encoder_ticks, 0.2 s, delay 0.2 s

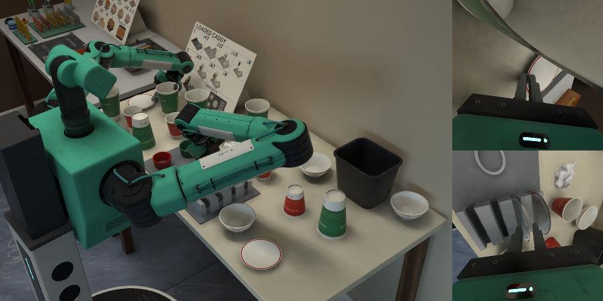R joints 107 29 -101 133 -101 90 17, 442 -94 130, 37 -12 -92, 93 -3 38, 20. L joints 96 43 -124 57 94 -104 -115, 615 553 20, -52 38 -77, -63 45 64, 6. Torso joints 533. Camera -394 -1207 1191, 50 64 -59, 77 -64 -5
3265,2381,902,3563,904,3075,2238,20,3143,2536,639,2701,3112,867,738,6,533

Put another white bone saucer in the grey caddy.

3274,2381,912,3564,919,3081,2237,20,3146,2538,640,2705,3112,865,739,0,533
